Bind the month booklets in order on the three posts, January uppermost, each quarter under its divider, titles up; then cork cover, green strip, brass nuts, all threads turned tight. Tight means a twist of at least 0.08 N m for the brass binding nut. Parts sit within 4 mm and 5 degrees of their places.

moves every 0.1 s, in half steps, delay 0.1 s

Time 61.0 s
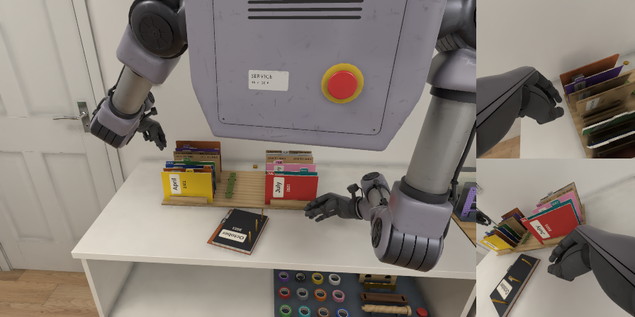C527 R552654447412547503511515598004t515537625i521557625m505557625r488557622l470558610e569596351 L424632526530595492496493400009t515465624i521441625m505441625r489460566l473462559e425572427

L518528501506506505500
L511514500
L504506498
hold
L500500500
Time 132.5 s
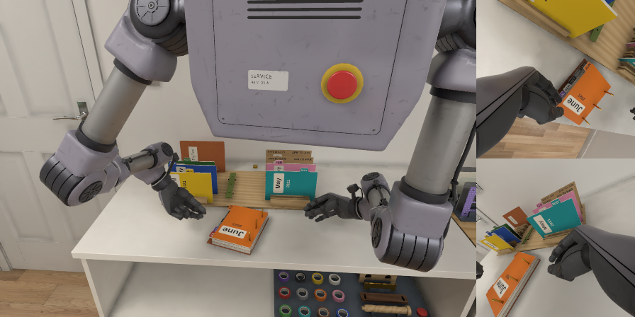C527 R552654447412547503511515598004t515537625i521557625m505557625r488557622l470558610e569596351 L469650448586535461517411457008t515464624i521442625m505442625r489460562l473462556e419579379

L535444554535508497500i500499500r500500503l500500502
L540452554534508496500r500500502l500500501
L548454555535510497500
L550458554535508497500
L555462556535508497500
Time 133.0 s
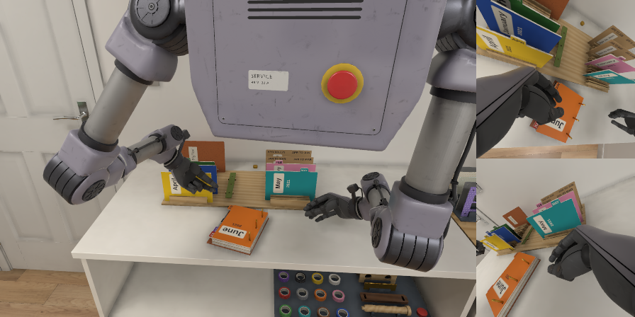C527 R552654447412547503511515598004t515537625i521557625m505557625r488557622l470558610e569596351 L479636463583545467510430429009t515465624i522441625m505441625r489460566l473462559e419579381

L558468556535508497500
L559472554534508499500
L557480550532508497500
L559484551535508497500
L559492548535508497500
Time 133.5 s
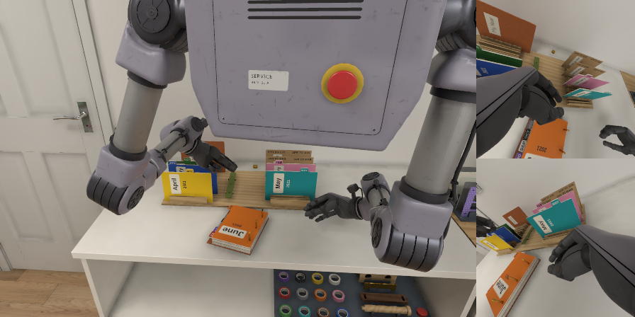C527 R552654447412547503511515598004t515537625i521557625m505557625r488557622l470558610e569596351 L494629478582552476502457410009t515465624i522441625m505441625r489460566l473462559e435589385

L557500544535508497500
L553514540534508499500
L550526538534508499500
L539538528530506497500
L529546516525506499500
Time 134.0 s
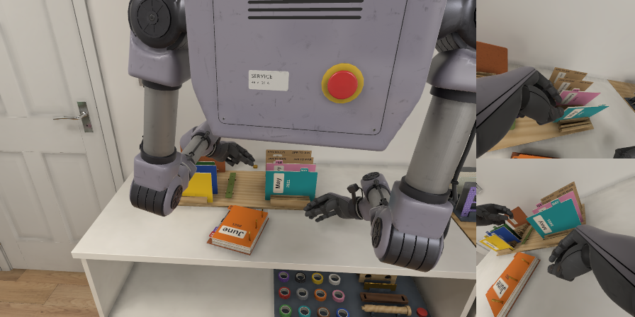C527 R552654447412547503511515598004t515537625i521557625m505557625r488557622l470558610e569596351 L510633491582557488493490401009t515465624i522441625m505441625r489460566l473462559e456595391

L521542506517504499500
L517532502508502500500
L508516500503500500500
hold
hold
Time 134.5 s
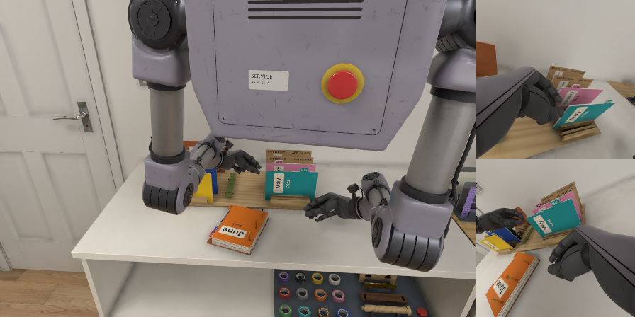C527 R552654447412547503511515598004t515537625i521557625m505557625r488557622l470558610e569596351 L513640492582557492491498400009t515465624i522441625m505441625r489460566l473462559e460596392

L500500500
hold
L507504498503500500500
L515506498
L520506496503500500500
L521506498
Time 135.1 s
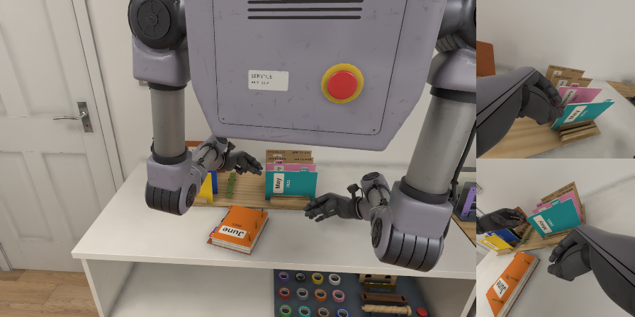C527 R552654447412547503511515598004t515537625i521557625m505557625r488557622l470558610e569596351 L516641491582557493491500400009t515465624i522441625m505441625r489460566l473462559e462596392

L524508498503498500500
L530508497
L528508496500500500500
L523504499
L511502500
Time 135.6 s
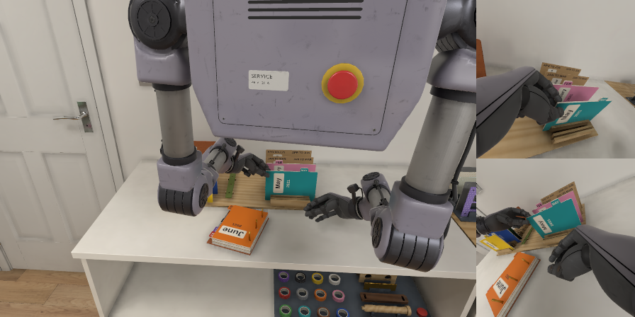C527 R552654447412547503511515598004t515537625i521557625m505557625r488557622l470558610e569596351 L522643491582557494491501400009t515465624i522441625m505441625r489460566l473462559e468597391

hold
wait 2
Lt500499500i500501500m500502500
L500500500t500495500i500505500m500505500
hold
Li500505500m500505500
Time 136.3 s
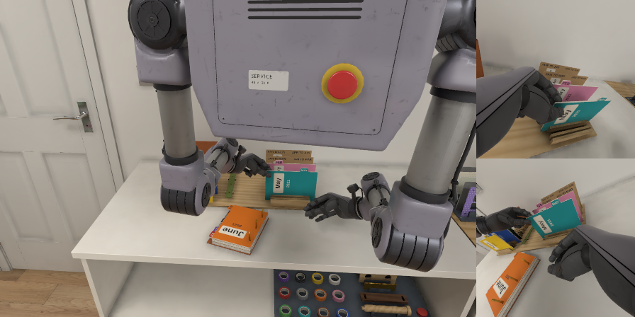C527 R552654447412547503511515598004t515537625i521557625m505557625r488557622l470558610e569596351 L523643491582557494491501400007t515464624i521442625m505443625r489460566l473462559e470597391

Lt500496500i500505500m500505500
Lt501493498i500503499m500503498
Lt502479491i499509495m500509494r500500497l500500498
Lt504467482i499514492m500514490
Lt505467481i499517491m500516490r500500497l500500497
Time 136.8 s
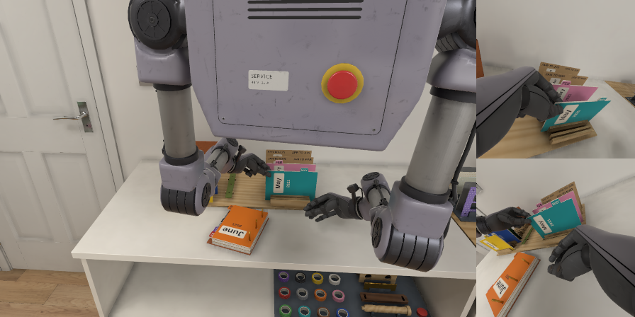C527 R552654447412547503511515598004t515537625i521557625m505557625r488557622l470558610e569596351 L523643491582557494491501400000t515460624i521446625m505447625r489460566l473462559e470597391

Lt505468483r500500497
L500498500r500500497l500500498
L500492500l500500498
L500480500m500517491r500500497l500500498
L500460500
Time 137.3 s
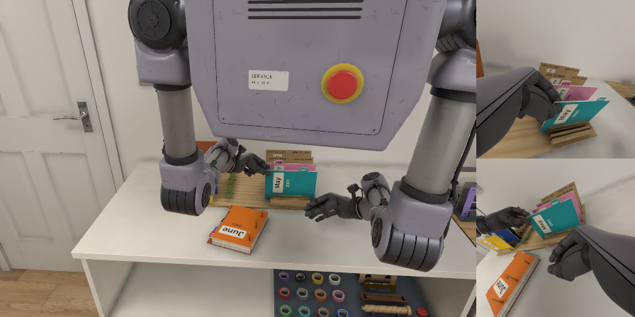C527 R552654447412547503511515598004t515537625i521557625m505557625r488557622l470558610e569596351 L523642491582557494492501400000t514458623i521447624m505447625r489460561l473462555e470597391

L499442499499500499500r500499497l500499498
L496434496491494495500
L493436490485488489500
L485452481480484487500r500499499l500499498
L478466474477480484500
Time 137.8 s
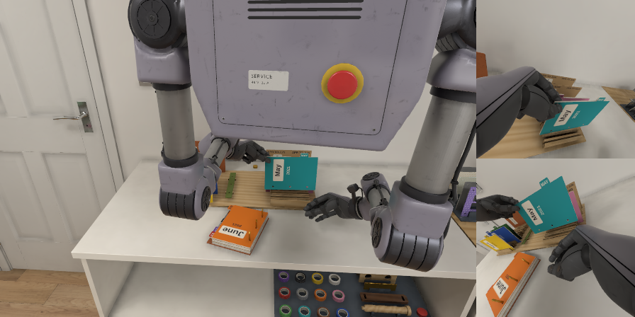C527 R552654447412547503511515598004t515537625i521557625m505557625r488557622l470558610e569596351 L522626489585553495498494400000t515459623i521446625m505448625r488459557l473461553e469597385

L470480467475480483500
L466488463475480483500
L464494459475480483500
L464498456475478483500
L460502455475478483500
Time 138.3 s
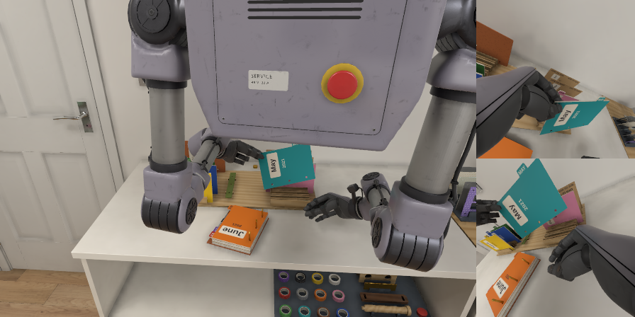C527 R552654447412547503511515598004t515537625i521557625m505557625r488557622l470558610e569596351 L515622481592540500512473405000t515459623i521446625m505448625r488458556l472461551e463595375

L460504455475480483500
L460508455475480483500
L460512452475480483500
L458514451475480483500
L458514451475480483500
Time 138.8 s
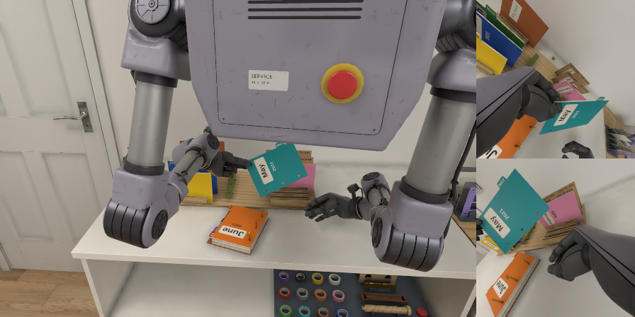C527 R552654447412547503511515598004t515537625i521557625m505557625r488557622l470558610e569596351 L504623468596526512524448418000t515459623i521446625m505448625r488458556l472461551e451590360

L458518451475480483500
L460520452477480484500
L461522451477478484500
L461524451475478483500
L461528454475480483500
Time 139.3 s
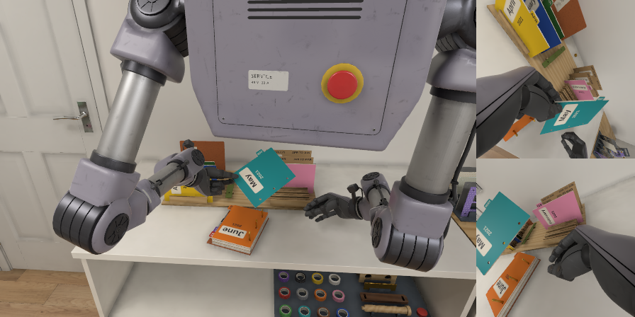C527 R552654447412547503511515598004t515537625i521557625m505557625r488557622l470558610e569596351 L493627455595516526529427438000t515459623i521446625m505448625r488458556l472461551e439580348

L461530454475480483500
L463532455475480483500
L466536458475480483500
L469538463477480484500
L473540464477480484500
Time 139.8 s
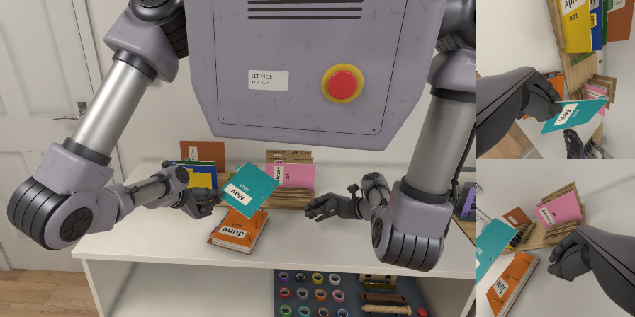C527 R552654447412547503511515598004t515537625i521557625m505557625r488557622l470558610e569596351 L482636443591508542525411462000t515459623i521446625m505448625r488458556l472461551e430571342

L479542470478482485500
L484540479481484488500
L491536489484488491500t506468483i499517492m500516490r500499499l500499500
L495530493488490492500
L498522496493494496500
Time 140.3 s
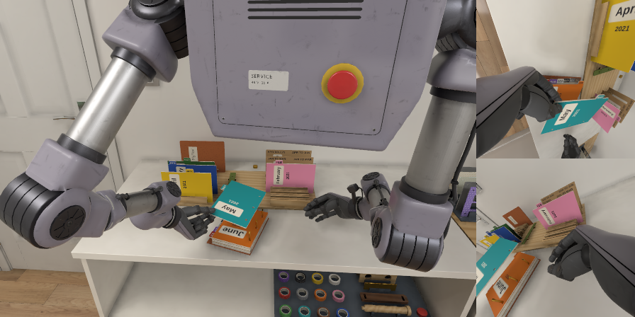C527 R552654447412547503511515598004t515537625i521557625m505557625r488557622l470558610e569596351 L477646437584506555518403484000t515459623i521446625m505448625r488458556l472461551e429570341

L500516497
hold
hold
hold
L504508498501500496500
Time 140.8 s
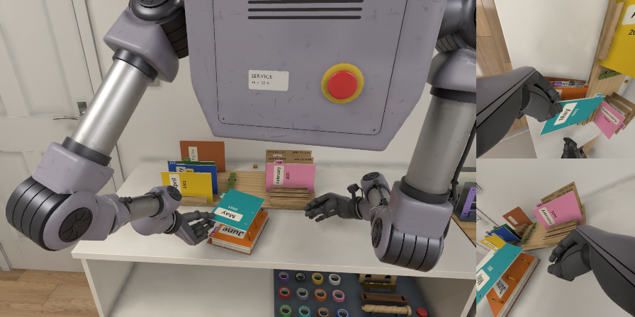C527 R552654447412547503511515598004t515537625i521557625m505557625r488557622l470558610e569596351 L476650436582506557516402487000t515459623i521446625m505448624r488457556l472460551e431571341

L510518498501502493500
L511522500502502491500
L510520498503502494500
L507516498501502496500
L504514498
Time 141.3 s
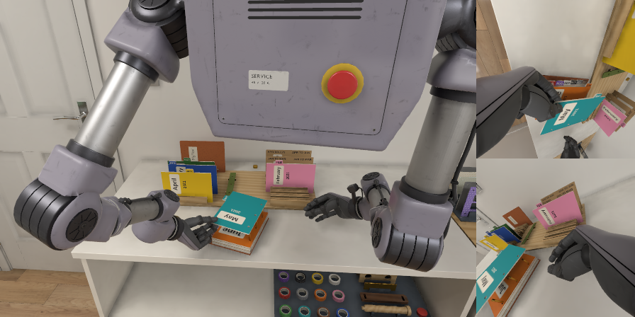C527 R552654447412547503511515598004t515537625i521557625m505557625r488557622l470558610e569596351 L479654436583501556511402486000t515459623i521446625m505448624r488457556l472460551e431574344

L500512500501500501500
L500510500503500503500
L501506499505500510500
L503502500508500518500
L506500497509500522500
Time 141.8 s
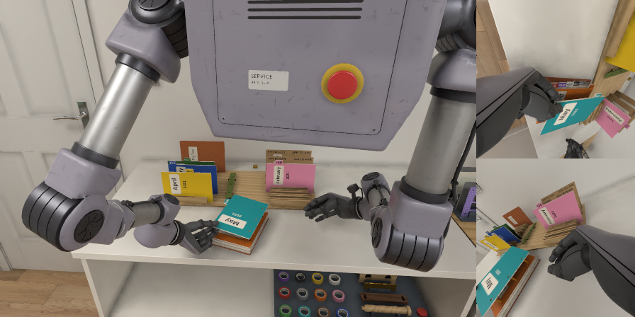C527 R552654447412547503511515598004t515537625i521557625m505557625r488557622l470558610e569596351 L479657436583502556514402483000t515459623i521446625m505448624r488457556l472460551e434575344

L506500497509500522500
L503498500508500515500
hold
L500500500500498500500
hold
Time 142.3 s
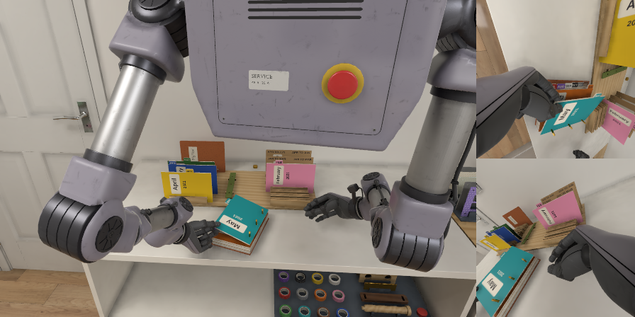C527 R552654447412547503511515598004t515537625i521557625m505557625r488557622l470558610e569596351 L480657436582511556528407477000t515459623i521446625m505448624r488457556l472460551e442576339

hold
L500500500500500503500t503475488i499513494m500511493
L501498499503500506500t501491497i500505498m500504498
L504498498503500506500t500501500i500499500m500499500
L503500500503500506500
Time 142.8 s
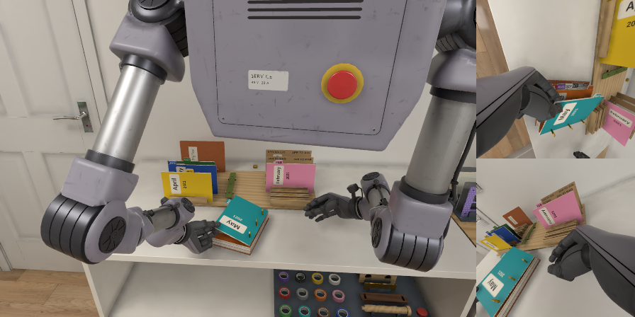C527 R552654447412547503511515598004t515537625i521557625m505557625r488557622l470558610e569596351 L480657435582513556531408476000t515460624i521446625m505447624r488457556l472460551e444576338

L503498500503498506500i500499500m500499500
L500498497503498506500t500500499
L490500491t500502500i500497500m500497500
L478500485
L466498477t500502500
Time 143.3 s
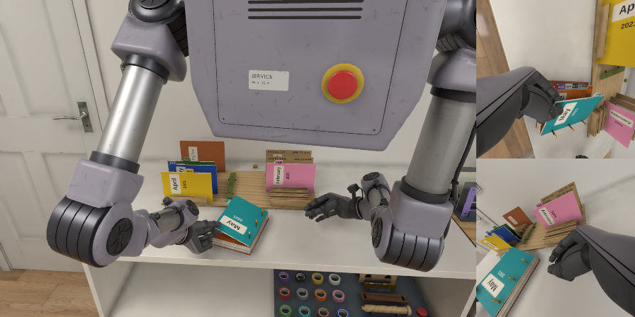C527 R552654447412547503511515598004t515537625i521557625m505557625r488557622l470558610e569596351 L480657434581515557535410475002t515462624i521443625m505445625r488457556l472460551e445575336

L464492475501502501500t500501500
L468482484505508507500i500501500
L474472498508514512500t500501500m500499500r500501503l500501503
L475468512509518517500m500498500r500501505l501502505
L470468524512522519500r500501505l501502506
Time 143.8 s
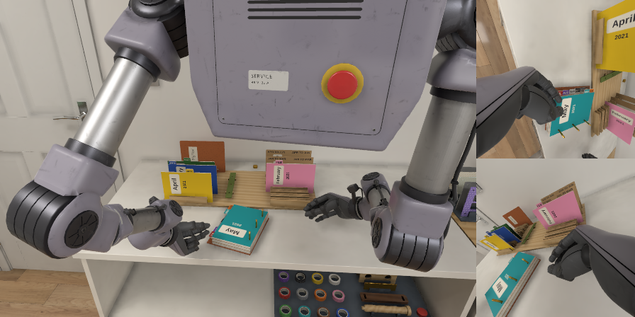C527 R552654447412547503511515598004t515537625i521557625m505557625r488557622l470558610e569596351 L471653430583518553538412470006t515463624i521442625m505443625r488457556l472460551e434569335

L465470533514524521500t500501501i500499500m500499501r500501505l500501505
L461472537514524523500r500501505
L458472543514524523500r500501504l500500502
L458472546514524523500r500501503
L457474547514524521500
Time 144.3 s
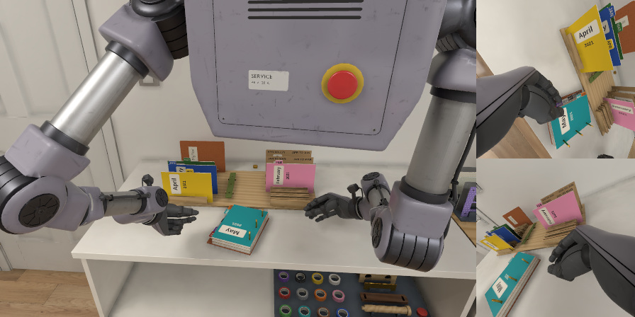C527 R552654447412547503511515598004t515537625i521557625m505557625r488557622l470558610e569596351 L461645439588532535546427449009t515465625i522441625m505441626r489459565l473462559e415562346

L457478547514524521500
L454478550514522523500
L454478550514522523500
L457482550514522521500
L455482551512524522500
